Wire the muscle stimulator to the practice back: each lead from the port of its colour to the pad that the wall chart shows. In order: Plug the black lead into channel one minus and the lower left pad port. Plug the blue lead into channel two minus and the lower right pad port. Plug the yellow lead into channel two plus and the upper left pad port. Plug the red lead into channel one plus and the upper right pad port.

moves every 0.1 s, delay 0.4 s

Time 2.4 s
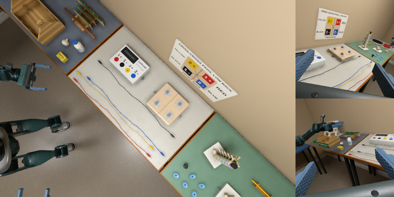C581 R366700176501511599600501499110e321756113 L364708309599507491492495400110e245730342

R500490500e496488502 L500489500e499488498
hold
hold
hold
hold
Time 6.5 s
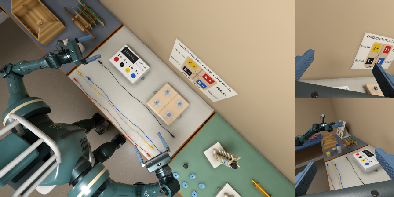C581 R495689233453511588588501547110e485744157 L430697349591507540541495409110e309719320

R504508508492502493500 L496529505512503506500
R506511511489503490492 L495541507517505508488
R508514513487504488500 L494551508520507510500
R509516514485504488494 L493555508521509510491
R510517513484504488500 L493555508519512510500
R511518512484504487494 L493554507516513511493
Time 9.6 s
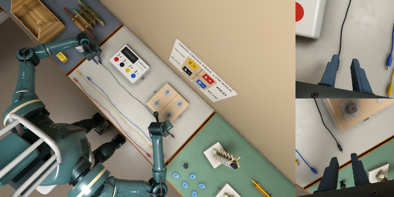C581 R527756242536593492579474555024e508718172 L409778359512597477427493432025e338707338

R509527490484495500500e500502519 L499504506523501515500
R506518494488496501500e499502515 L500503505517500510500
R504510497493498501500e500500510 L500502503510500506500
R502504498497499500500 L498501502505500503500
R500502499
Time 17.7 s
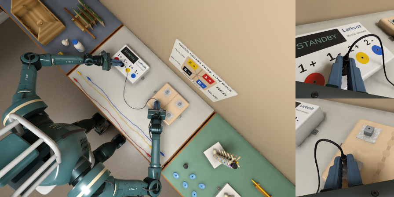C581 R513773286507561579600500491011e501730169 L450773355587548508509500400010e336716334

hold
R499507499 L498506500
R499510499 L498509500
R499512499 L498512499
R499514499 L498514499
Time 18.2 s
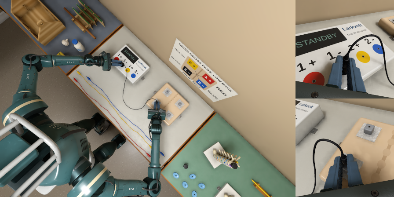C581 R513775286507560579600500492011e500730169 L450775354588548508509500400010e336718334

R499515498 L498517499
R499516498 L498518499
R499517498 L498517500
hold
hold
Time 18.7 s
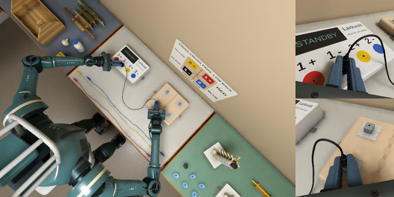C581 R513776286507560580600500492011e500731169 L450775354588546508509500400010e335720332

R500512498 L498511500
R500507499 L498506500
R500502499 L499502500
R500498499 L499498500
R500497500 L499497500
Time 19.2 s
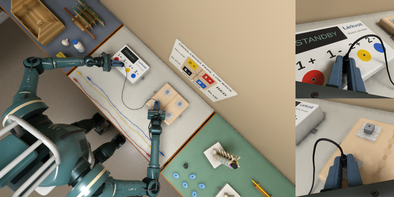C581 R513776286507558581600499492011e500732169 L450776354589546508509500400010e335722332

hold
hold
L499499499
hold
hold
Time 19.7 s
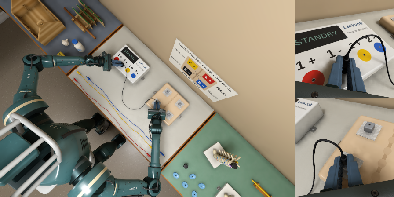C581 R513776286506562578600500492011e500731169 L450776354587548507509500400010e336719334

hold
L500499500
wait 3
R500497499501500500513 L499499500500500500514
hold
R499500498
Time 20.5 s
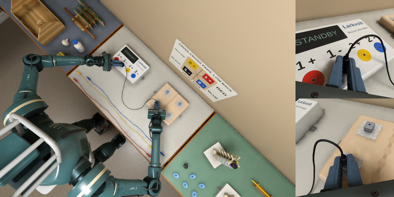C581 R513776286506562578600500492011e500731169 L450776354587549507509500400010e336719333

hold
hold
R500499497 L496498499
R499495492 L489493498
R499493489499501498500 L487492499502500501500
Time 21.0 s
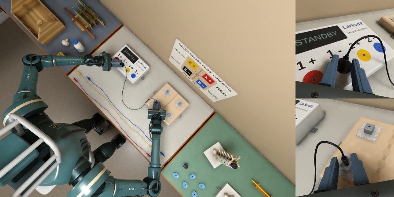C581 R513775286506561579600500492024e501730169 L450776355587549507509500400024e336718334

R500495491498501496500 L491495499503500503500e497481506
R501496492497501495500 L495497499504500504500e498493502
R501497491494501492500 L495499500505499506500e493507495
R501497489491501488500 L494501501506497508500e492513493
R502496487488501484500 L493500502508497510500e494510494
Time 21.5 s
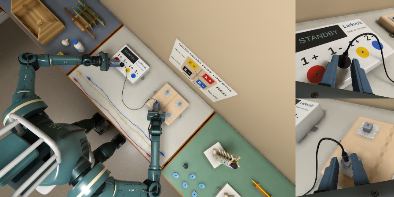C581 R512773283508562578600498491024e501729166 L446774354587549508509501400024e333715334

R504495485486501483500 L492500501510498513500
R503495482485500484500 L490499500510498515500
R502497479483499485500 L488499499511499517500
R502497476482499486500 L487498499511500519500
R502497473481498487500 L486498498510500520500
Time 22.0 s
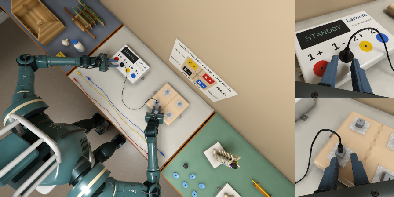C581 R513771277522570568597477491024e501729165 L443773354579559516510514401024e330716333

R502498468480497488500 L483498495508501521500
R502499463478497488500 L480499493507502523500
R501500459477496490500 L477499490506504524500
R502501455476495491500 L474499486505506525500
R502504451476495493500 L467499480503508527500
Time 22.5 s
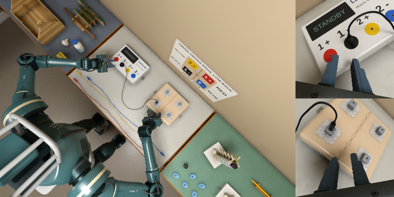C581 R514769265541580545588452505024e503725166 L437773353556577531504535406024e332716333

R501505448476495494500 L461500474502510528500
R502506447475495496500 L456503469503513528500e504493503
R503508448475495497500 L453506466505514528500e505494503
R503509449475495498500 L453508468506513528500e508497503
R503510452475495500500 L458510473507512528500e515506501
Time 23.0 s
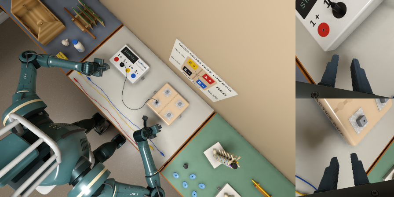C581 R515770241552584514578447534024e504720162 L422772346521591535477540411024e336713336

R504511456474496502500 L464511480506510529500e523510501
R505511462474497503500 L471511487504507530500e533504504
R505511469476498504500 L478509494503504527500e538496505
R504510477478499505500 L485506498501502524500e537491505
R503507485483499505500e505501513 L490505500500501518500e529492502
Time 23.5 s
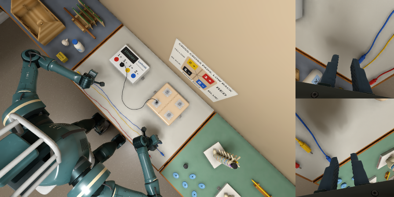C581 R516774215555581481572466561024e504715155 L400775331485589544440527425024e340711337

R502504492488499504500e505497511 L494503501500500512500e521494502
R501502496494500502500e504497507 L497502501500500506500
R500501499
hold
hold
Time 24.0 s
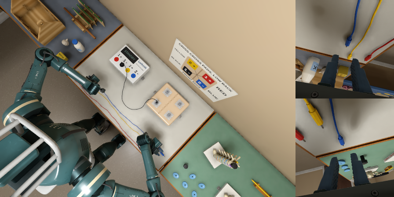C581 R518779202550573453571497571024e504716158 L391779329454574549429503429024e356710339

R501501499 L499501500
R504507496 L496507503e500496501
R507513493 L494513506e502494501
R508521492 L493520507499501500500e501499500
R508525492 L493524507
R505524494 L494524505500501500500
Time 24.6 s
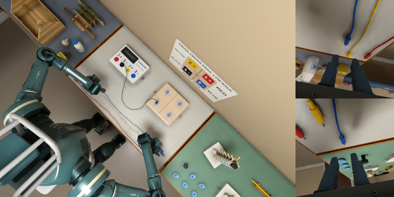C581 R518779202549572451571500570024e505715160 L390780329451572549429500429024e359709339

R503519497 L497519503
R501514499 L499514501
R501509500 L500508500
L500504500
hold
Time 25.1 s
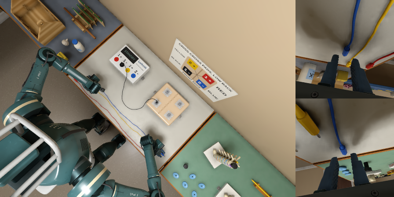C581 R522789198549572451571500570024e504717159 L387790332452572549429500430024e359710339

hold
R500501500500500501495 L500501500500500500495
R500501501500500501477 L499501501500500500476
R499501500
hold
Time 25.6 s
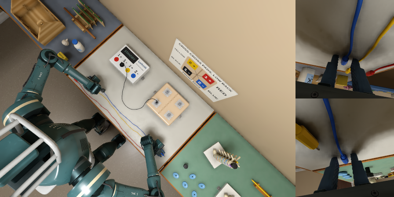C581 R522793198549572451571500570024e504719159 L386794332452572549429500430024e360712338

hold
R499500500 L500499501
R499493501 L502493501
R500483503501500499500 L504484500500500499500
R501470508509500496500 L510472499503500491500
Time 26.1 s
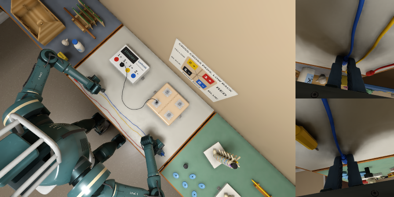C581 R522793198549572451571500570011e504719160 L386794332452572549429500430011e360712338

R501460514518501493500 L517461499506499483500
R501454520526502493500 L525455498507498475500
R502454526530503494500 L531455497507497472500
R503457533532504496500 L539457497505496470500
R503461537531505499500 L545462497502495470500
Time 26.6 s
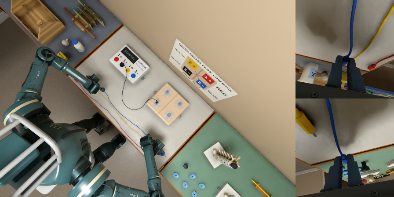C581 R522785200551574457571492570011e504716157 L389785332458575551429508430011e358709339

R503466542532506502500 L552466497499494469500
R503471546532507505500 L556471497496494469500
R503478549531507508500 L559477496493494470500
R503483550530506510500 L560482496491493471500e512500500
R503489549529506513500 L561488496489493471500e511504500
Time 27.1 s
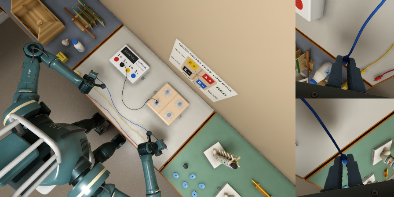C581 R523762216556583496573453549011e503704146 L408763331495583556449546427011e351700341

R503493547528506516500 L560492495487494472500e510509499
R502498544526505519500 L555497496484495474500e506513498
R502502540524504520500 L551500496482496475500e504515497
R502505535522503522500 L545504497480496477500
R501507529519502522500 L539506497479497479500
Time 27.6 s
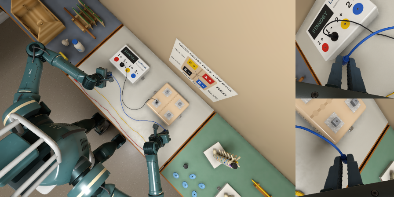C581 R525752241543583536586450511011e503702147 L439753328533583544485551415011e355699341

R501507521514501520500 L532507497479499483500
R500506514510500516500 L524507498481500486500
R500503508506500511500 L516506499485500490500
R500502505504500506500 L508504500490500494500
L503503499
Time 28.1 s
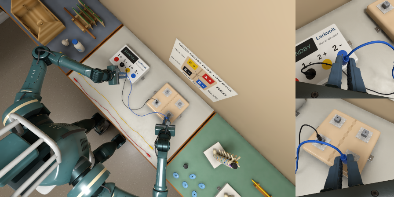C581 R526753260517574566599485492011e504706150 L463753326563575520507520402011e357707340

R500501500
hold
L500500500
hold
hold
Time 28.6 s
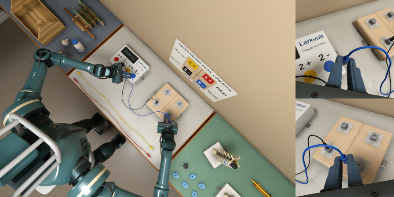C581 R526755263506569572600500491011e504708152 L469755326572569506508500400011e356711338

R506502501 L501502507
R514505503 L502505515
R519512504499500501500 L503512521
R520520504 L504520522
R515526502 L503527516e504506498
R508529501 L501529509e504507498
R503523500e500506505 L500523503
R500515500 L500515500
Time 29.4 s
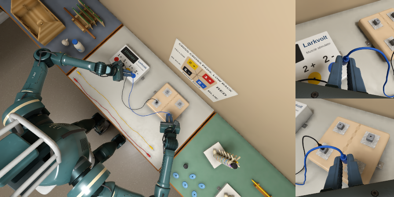C581 R531757264506569572600500491011e505710154 L470757331572569506508500400011e356711338

R500506500 L500507500
hold
hold
R500500500 L500500500
hold
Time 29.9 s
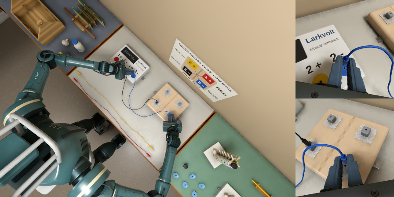C581 R535769265506570571600500491011e505714158 L471769336572569506508500400011e358715337

R498501500 L499501497500499500500
R494503499 L498503494
R495505499501500500500 L498504495
R498505500 L499505498
R500506500 L500507499499500500500
R500507500 L500508500
